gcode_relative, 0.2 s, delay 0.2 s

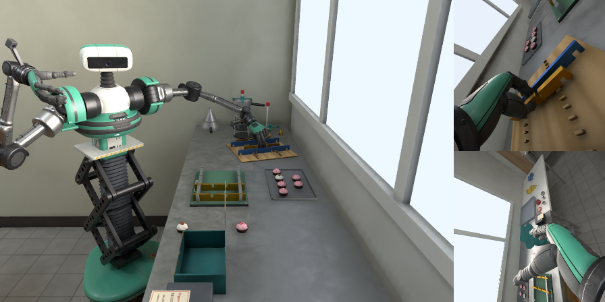R 425 -340 497, 68 73 -4, 66 -63 -40, 96, tips 15 -12 123, 21 106 124, 4 106 125, -13 107 122, -28 104 102. L 446 655 38, 39 16 -91, -82 50 -27, 6, tips 15 -36 124, 24 -56 125, 6 -58 125, -10 -41 57, -22 -42 51. Base. Camera 1518 -777 660, -64 69 -35, 73 68 0

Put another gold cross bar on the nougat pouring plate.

T2 G91 G1 X1.9 Y-6.4 Z29.3 A-0.2 B-0.2 C-0.3 S0.0
T2 M100 (thumb) -1.1 0.4 0.5
T2 M100 (ring) 0.4 -1.7 -0.8
